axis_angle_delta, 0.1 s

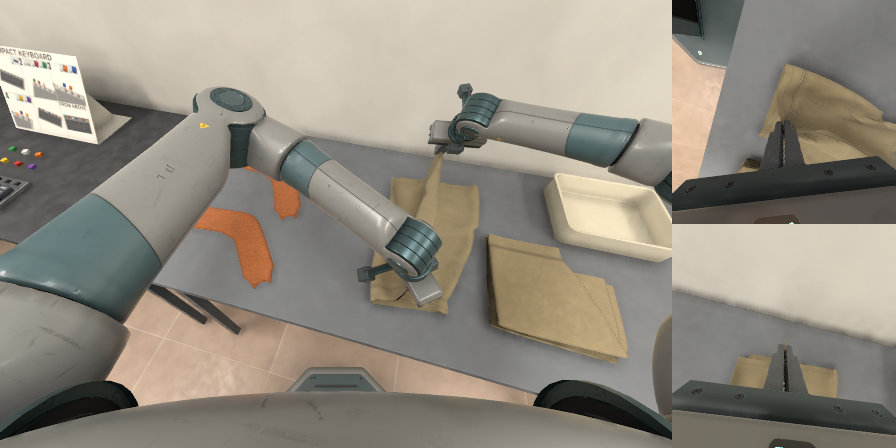R 776 -318 954, 58 -8 -81, -14 -99 0, 3. L 367 -185 887, 14 -27 -95, 94 35 4, 4. Base. Head 0 54. Camera 129 -3 1478, 58 0 -82, 0 -100 0

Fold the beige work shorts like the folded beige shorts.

right position: -0.8 -3.0 -2.9; rotation: -0.06 0.59 -0.80 0.1; gripper: 0.5
left position: -0.5 -1.9 -1.6; rotation: 0.01 -0.28 -0.96 5.2; gripper: 0.6
base: 0.0 0.0 0.0
head: 0.1 -0.2
